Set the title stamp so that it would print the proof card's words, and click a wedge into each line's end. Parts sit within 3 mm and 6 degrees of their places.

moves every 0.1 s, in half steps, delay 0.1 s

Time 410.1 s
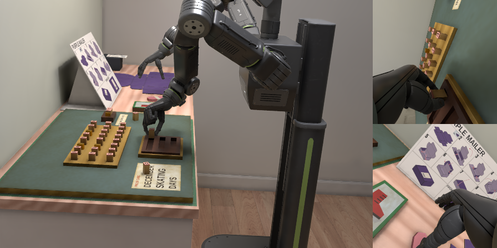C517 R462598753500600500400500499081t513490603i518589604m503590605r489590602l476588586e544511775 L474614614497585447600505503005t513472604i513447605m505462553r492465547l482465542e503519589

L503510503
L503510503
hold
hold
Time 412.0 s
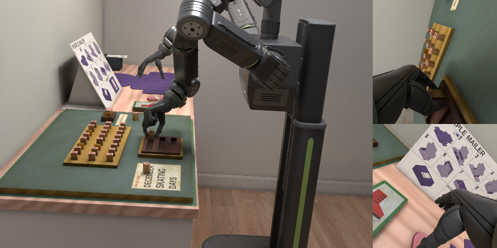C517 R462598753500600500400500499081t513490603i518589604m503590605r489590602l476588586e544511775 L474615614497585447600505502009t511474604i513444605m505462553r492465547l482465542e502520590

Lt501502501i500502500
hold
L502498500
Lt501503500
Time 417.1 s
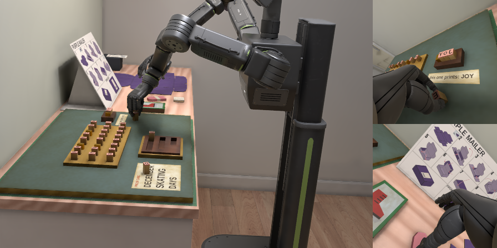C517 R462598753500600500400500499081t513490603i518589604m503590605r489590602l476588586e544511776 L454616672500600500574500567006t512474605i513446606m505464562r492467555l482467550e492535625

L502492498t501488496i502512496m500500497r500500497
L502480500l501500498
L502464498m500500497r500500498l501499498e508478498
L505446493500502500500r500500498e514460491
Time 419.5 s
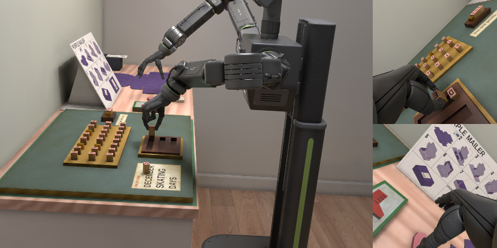C517 R462598753500600500400500499081t513490603i518589604m503590605r489590602l476588586e543511775 L474608608500600500600500500006t513473604i513447605m506462552r491465547l482465543e534547543

hold
hold
hold
hold
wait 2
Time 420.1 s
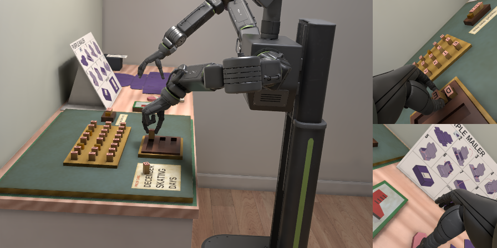C517 R462598753500600500400500499081t513490603i518589604m503590605r489590602l476588586e543511775 L474610608500600500600500500006t513473604i513447605m506462552r491465547l482465543e533549543

L503500503
L502502508500498500500
L500504510
L498508509
L499510506
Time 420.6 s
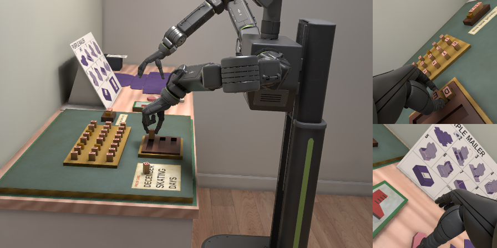C517 R462598753500600500400500499081t513490603i518589604m503590605r489590602l476588586e543511775 L474611610500600500600500500006t513473604i513447605m506462552r491465547l482465543e532549544

L501514504500500502500
L503514503
L503514503499500504500t502488496r500499500
L503512503
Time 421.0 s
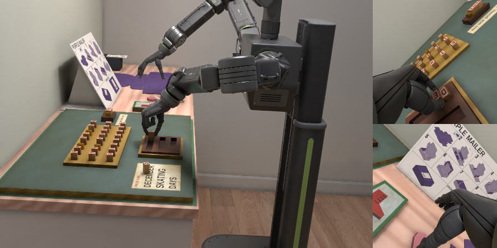C517 R463598753500600500400500499081t513490603i518589604m503590605r489590602l476588586e544511775 L473613610500600500600500501006t513473604i513447605m506462552r491465547l482465543e530549545

hold
L502504502
hold
hold
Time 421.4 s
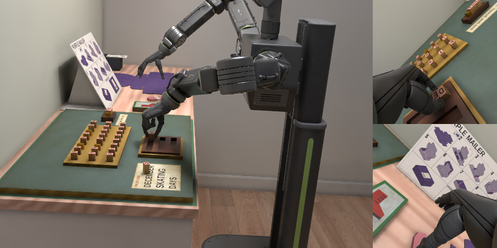C517 R462598753500600500400500499081t513490603i518589604m503590605r489590602l476588586e543511775 L473614611498600499600502501005t513473604i513447605m506462552r491464547l482465543e530550545

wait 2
Lt501491497i501509497
L502500502t500497499i500504499
Lt500501500i500499500
Lt500501500i500499500
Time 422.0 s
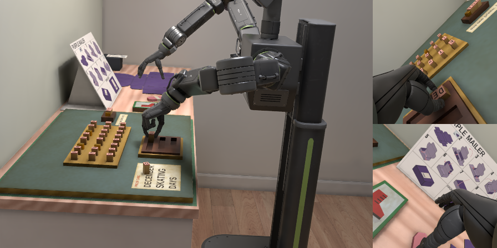C517 R462598753500600500400500499081t513490603i518589604m503590605r489590602l476588586e543511775 L473615611498600499600502501006t513474604i513447605m506462552r491464547l482465543e529550545

L500500500t500501500i500498500
Lt500501500
L500498500
L502494500
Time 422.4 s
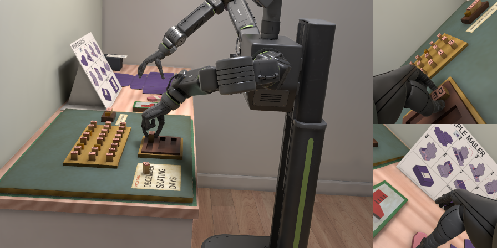C517 R462598753500600500400500499081t513490603i518589604m503590605r489590602l476588586e543511775 L473615611498600499600502501009t513475604i513445605m506462552r491464547l482465543e529550545

L502486500
L502476500t500502500i500498500
L498464498t500504500i500497500m500501504r500501504l500502502
L491456498m500501505r500501503l500501502
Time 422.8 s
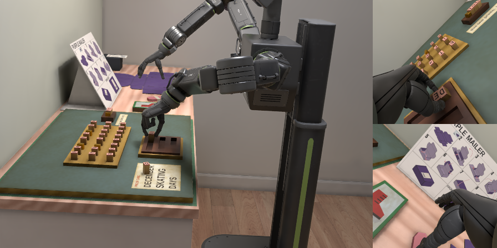C517 R462598753500600500400500499081t513490603i518589604m503590605r489590602l476588586e543511775 L473613611498600499600502501010t512476604i513444605m506462552r491464547l482465543e530549545

L474448495502500498500m500500506r500502506l501502504
L459446492m500500505r500500503
L458452493t500501500m500500505r500500503l500500502
L468464495m500501503r500500502l500500501
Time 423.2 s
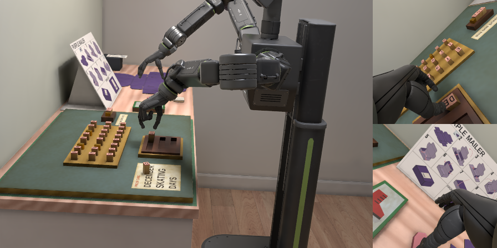C517 R463598753500600500400500499081t513490603i518589604m503590605r489590602l476588586e543511775 L470606610499600500600501501014t512479604i513442605m506463559r492466552l482467547e530547545

L483478496m500500502l500500501
L493488497500500500500r500500502l501501502
Ll500500501
Lr500500501l500500502
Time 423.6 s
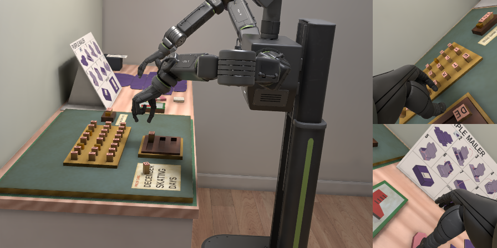C517 R462598753500600500400500499081t513490603i518589604m503590605r489590602l476588586e544511775 L466602610500600500600500501015t512480604i513441605m506464562r492466554l482467548e530545546

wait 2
R502498500 L502500500
R502494500e499500504 Le498490502
R502488500e499494504 Le497488503
R502482500e499488504 L502500500e495484503
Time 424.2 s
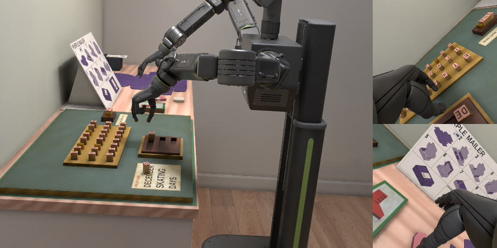C517 R462598753500600500400500499081t513490603i518589604m503590605r489590602l476588586e544511775 L466602609500600500600500501015t512480604i513441605m506464562r492466555l482467550e529545546

R502478500e498478500 Le494484501
R502472500e496472501 Le492480502
R502466500e496466499 Le490478502
R502460500e498460500 Le490474502
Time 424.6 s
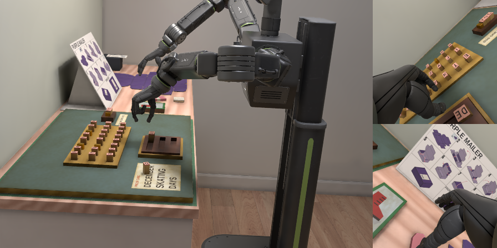C517 R462595753500600500400500499081t513490603i518589604m503590605r489590602l476588586e544508775 L466602609500600500600500501015t512480604i513441605m506464562r492466555l482467550e529542546

R502454500e498456500 Le489472504
R502450500e498452500 Le487468505
R502446500e498448500 L502500500e487466505
R502444502e498444498 Le485466505
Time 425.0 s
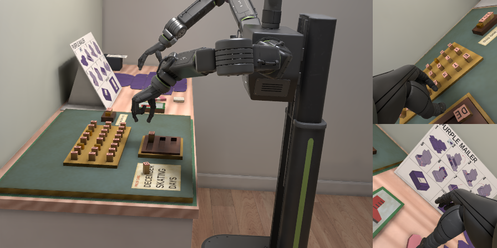C517 R462588753500600500400500499081t513490603i518589604m503590605r489590602l476588586e544501775 L466602610500600500600500501015t512480604i513441605m506464562r492466555l482467550e527538546

R502440502e498442498 Le485464505
R502438500e500440498 Le483464508
R502436500e500440498 Le483466508
R502436500e500440498 Le483466508
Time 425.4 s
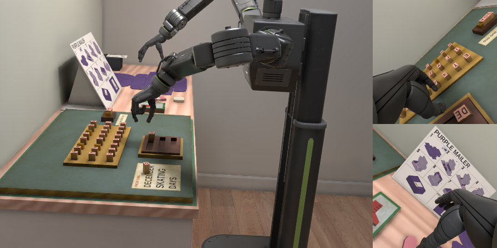C517 R462579753500600500400500499081t513490603i518589604m503590605r489590602l476588586e544493775 L466602609500600500600500501015t512480604i513441605m506464562r492466555l482467550e525532547

R502436500e500438498 Le483466508
R504438499e498440498 Le484466510
R504440499e498440498 Le484466510
R504442499e496442499 Le484468510
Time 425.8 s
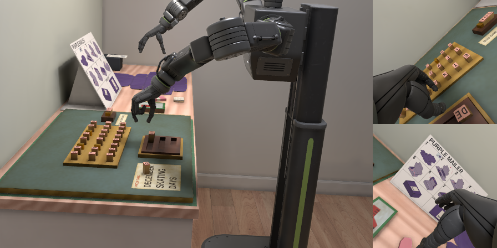C517 R462569753500600500400500499081t513490603i518589604m503590605r489590602l476588586e544483775 L466602609500600500600500501015t512480604i513441605m506464562r492466555l482467550e523527548

R502444500e496444501 Le484468510
R502448500e495448503 Le484468512
R502452500e495452503 L502498500e484472512
R502458500e494458501 Le488476509
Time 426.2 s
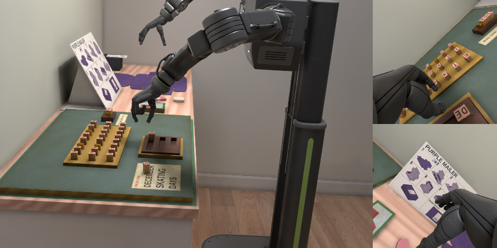C517 R462561753500600500400500499081t513490603i518589604m503590605r489590602l476588586e544474775 L466602609500600500600500501015t512480604i513441605m506464562r492466555l482467550e520522550

R502462500e496462501 Le490480508
R502468500e496470499
R502474500e498476498
R502480500e498482498 L502496500
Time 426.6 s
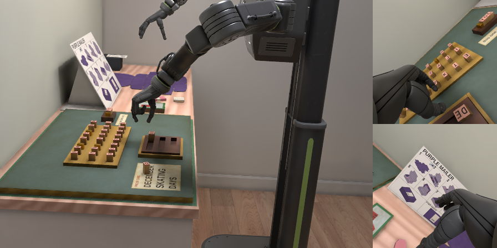C517 R462555753500600500400500499081t513490603i518589604m503590605r489590602l476588586e544468776 L466602609500600500600500501015t512480604i513441605m506464562r492466555l482467550e519519551

hold
hold
hold
hold
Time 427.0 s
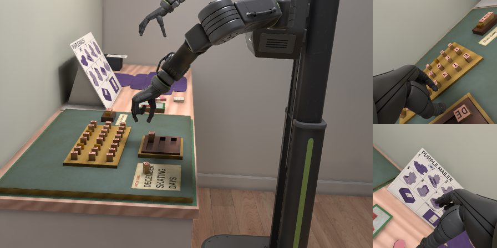C517 R462552753500600500400500499081t513490603i518589604m503590605r489590602l476588586e544466775 L466602609500600500600500501015t512480604i513441605m506464562r492466555l482467550e518518552

L498498498
L489500498e498508502
L468502495e497512503
L445504491e486510511
L419508487500502500500e471508525
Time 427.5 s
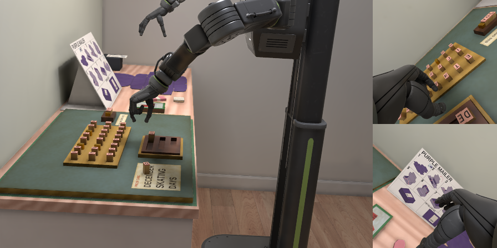C517 R462552753500600500400500499081t513490603i518589604m503590605r489590602l476588586e544466775 L463602609500600500600500501015t512480604i513441605m506464562r492466555l482467550e518518552

L401512484e460500533
L390514483e448498546
L384514484e446504553
L384514482e443504559
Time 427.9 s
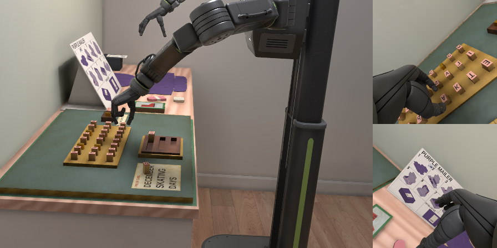C517 R462552753500600500400500499081t513490603i518589604m503590605r489590602l476588586e544466775 L448604607501600500600499500015t512480604i513441605m506464562r492466555l482467550e513519556

L384514482
R504498499 L394514482
L407510485
L432508490e472522543
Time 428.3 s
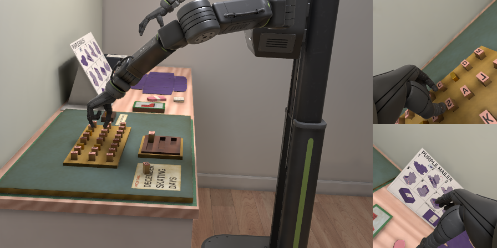C517 R462552753500600500400500499081t513490603i518589604m503590605r489590602l476588586e544466776 L430607604501600500600499500015t512480604i513441605m506464562r492466555l482467550e504520565

L456504493e484522528
Le493518514
L491500498
hold
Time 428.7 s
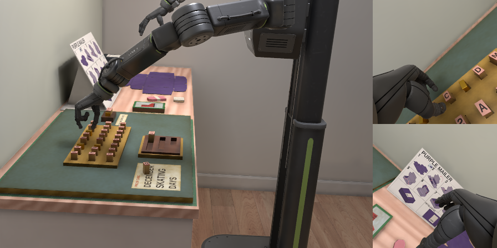C517 R462552753500600500400500499081t513490603i518589604m503590605r489590602l476588586e544466776 L423608603500600500600500500015t512480604i513441605m506464562r492466555l482467550e501523571

hold
hold
L501512506
L501524512
L499534515
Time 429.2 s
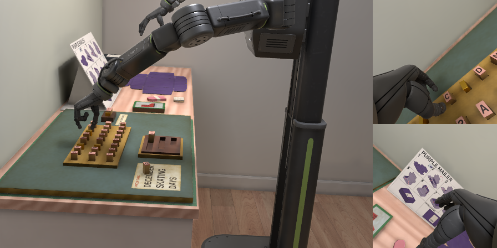C517 R462552753500600500400500499081t513490603i518589604m503590605r489590602l476588586e544466775 L422608603500600500600500500015t512480604i513441605m506464562r492466555l482467550e501523571

L501538512t500498500i500503500
L502530508t500496500i500505500
L503522503i500505500
Lt500496500i500505500
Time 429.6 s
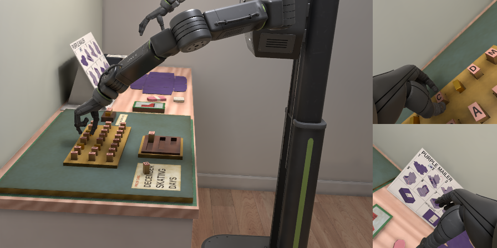C517 R462552753500600500400500499081t513490603i518589604m503590605r489590602l476588586e544466775 L422614605500600500600500500012t512478604i513444605m506464562r492466555l482467550e500527574

Lt500497500i500505500
Lt500497500i500505500
Li501504498
L504498499t501493498i501508497m500500498r500500498l501500498
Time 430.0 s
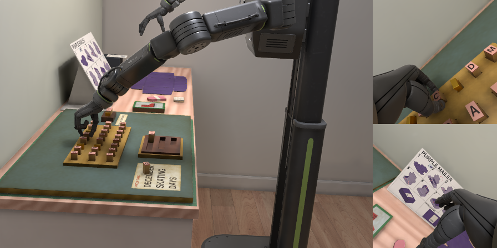C517 R462552753500600500400500499081t513490603i518589604m503590605r489590602l476588586e544466775 L422615606500600500600500500007t512476604i513448606m506464562r492466555l482467550e500528575

R502498500 L502492500t502488496i502511496m500500497
L502480500i502510497r500500497
L502464500500502500500t501488497i502511497m500500497l501500498
L506444499500506498500i502512496r500500498
